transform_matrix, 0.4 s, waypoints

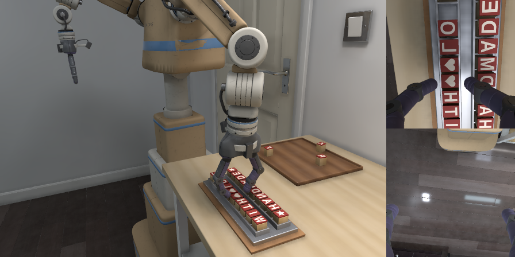R 388 -129 251, 0 0 -100, 0 100 0, 126, tips 0 -74 146, 0 74 147. L 112 633 61, -1 -12 -99, -100 7 0, 33, tips 0 25 146, 0 -24 147. Base. Camera 411 1083 395, -38 -86 -33, -91 42 -5
right matrix: -1.000 0.000 -0.002 0.388 0.000 1.000 -0.002 -0.129 0.002 -0.002 -1.000 0.251; gripper: 0.126; thumb: 0.000 -0.074 0.146; index: 0.000 0.074 0.147
left matrix: -0.070 -0.997 -0.010 0.112 -0.991 0.071 -0.116 0.633 0.116 0.001 -0.993 0.061; gripper: 0.033; thumb: 0.000 0.025 0.146; index: 0.000 -0.024 0.147
base: 0.000 0.000 0.000

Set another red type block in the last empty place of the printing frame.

right matrix: -1.000 0.000 -0.001 0.388 0.000 1.000 -0.001 -0.129 0.001 -0.001 -1.000 0.251
left matrix: -0.312 -0.949 -0.040 0.075 -0.941 0.314 -0.123 0.626 0.129 0.000 -0.992 0.078; gripper: 0.030; thumb: 0.000 0.023 0.146; index: 0.000 -0.023 0.147
